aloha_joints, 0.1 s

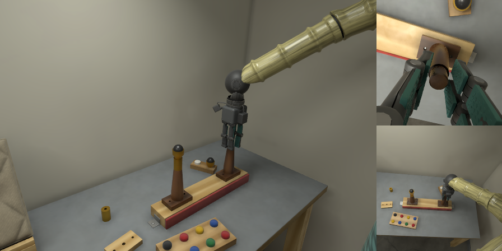R joints 148 40 15 110 -55 -55 -147, 682 -373 184, 1 -1 -100, -4 -100 1, 28. Torso joints 641. Camera 187 347 581, 66 -65 -36, -69 -72 3
[2.582, 0.700, 0.268, 1.928, -0.964, -0.964, -2.559, 0.25, 0.641]

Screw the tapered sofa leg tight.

[2.569, 0.728, 0.297, 1.927, -0.994, -0.987, -2.722, 0.15, 0.641]
